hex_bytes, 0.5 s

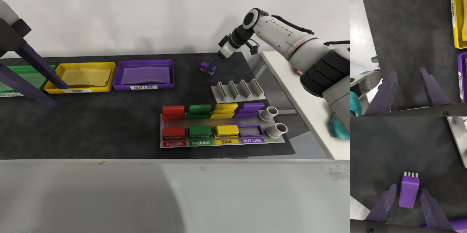R 185 432 562, -36 90 24, -56 0 -83, 52. L -311 243 210, 0 100 0, -1 0 100, 50. Base. Head 0 60. Camera 465, 0 87 50, 100 0 0

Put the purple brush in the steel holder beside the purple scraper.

801802805800800800E7A8008008008008008009C8800800800800800
